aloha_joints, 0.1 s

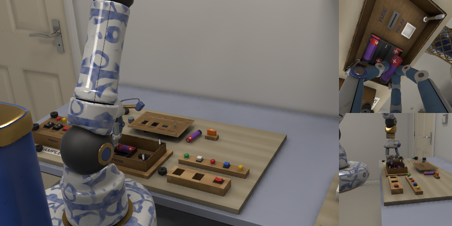R joints 5 25 39 124 -21 41 -131, 368 176 83, -7 0 -100, -100 1 7, 9, tips 0 -22 147, 5 5 146, -6 5 146. Torso joints 534. Base. Camera -603 -592 766, 78 45 -44, 47 -88 -7
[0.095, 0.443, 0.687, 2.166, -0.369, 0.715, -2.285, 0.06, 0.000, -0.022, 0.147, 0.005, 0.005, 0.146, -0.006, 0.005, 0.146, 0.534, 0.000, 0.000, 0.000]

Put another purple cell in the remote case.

[0.080, 0.466, 0.672, 2.175, -0.393, 0.689, -2.277, 0.00, 0.000, -0.011, 0.143, -0.004, -0.002, 0.140, 0.003, -0.002, 0.140, 0.534, 0.000, 0.000, 0.000]
